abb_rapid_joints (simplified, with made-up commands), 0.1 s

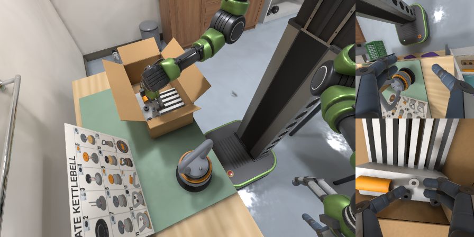R joints -16 7 81 -41 -89 -87, 510 -175 144, 1 -1 -100, -24 97 -1, 30, tips 0 -24 129, 12 23 130, -12 23 130. L joints 46 -14 125 -6 -97 -157, 264 390 263, -15 -40 -90, 30 85 -43, 70, tips 0 44 145, 12 -43 147, -12 -43 147. Torso joints 780. Base. Camera 575 333 776, -18 -52 -83, -92 40 -5
T_ROB_R: MoveAbsJ [-15.8,6.9,81.5,-40.6,-89.5,-87.0], v10, fine, tool0;
T_ROB_R: g_MoveTo 29.9;
T_ROB_R: Set_thumb [0.0,-24.1,129.1];
T_ROB_R: Set_index [11.5,23.0,130.4];
T_ROB_R: Set_middle [-11.5,22.9,130.2];
T_ROB_L: MoveAbsJ [45.7,-14.3,125.1,-6.1,-97.3,-156.9], v10, fine, tool0;
T_ROB_L: g_MoveTo 69.5;
T_ROB_L: Set_thumb [0.0,43.9,145.5];
T_ROB_L: Set_index [11.5,-42.8,146.7];
T_ROB_L: Set_middle [-11.5,-42.8,146.7];
Set_torso [780.4];
Set_base [0.0,0.0,0.0];

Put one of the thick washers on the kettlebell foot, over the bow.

T_ROB_R: MoveAbsJ [-15.1,9.7,78.1,-39.8,-93.8,-81.5], v150, fine, tool0;
T_ROB_R: g_MoveTo 30.3;
T_ROB_R: Set_thumb [0.0,-23.6,129.0];
T_ROB_R: Set_index [11.5,23.3,130.1];
T_ROB_R: Set_middle [-11.5,23.4,130.2];
T_ROB_L: g_MoveTo 70.0;
T_ROB_L: Set_thumb [0.0,44.0,145.5];
T_ROB_L: Set_index [11.5,-43.1,146.7];
T_ROB_L: Set_middle [-11.5,-43.1,146.7];
